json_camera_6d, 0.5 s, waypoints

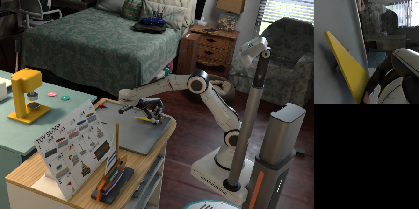R 21 100 1981, 63 76 18, 32 -47 82, 9, tips 24 42 155, 25 82 157, 9 63 91, -14 60 81, -31 59 73. Base. Camera 1070, 9 -87 -48
{"arm": {"position": [0.021, 0.100, 1.981], "rotation": [-0.709, 0.455, 0.539, 0.325, -0.468, 0.822], "gripper": 0.009, "thumb": [0.024, 0.042, 0.155], "index": [0.025, 0.082, 0.157], "middle": [0.009, 0.063, 0.091], "ring": [-0.014, 0.060, 0.081], "little": [-0.031, 0.059, 0.073]}, "base": [0.000, 0.000, 0.000]}

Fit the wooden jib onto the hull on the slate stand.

{"arm": {"position": [-0.007, 0.104, 1.964], "rotation": [-0.780, 0.238, 0.578, 0.407, -0.508, 0.759], "gripper": 0.000, "thumb": [0.024, 0.047, 0.153], "index": [0.026, 0.076, 0.154], "middle": [0.009, 0.063, 0.090], "ring": [-0.015, 0.060, 0.080], "little": [-0.030, 0.059, 0.073]}, "base": [0.000, 0.000, 0.000]}
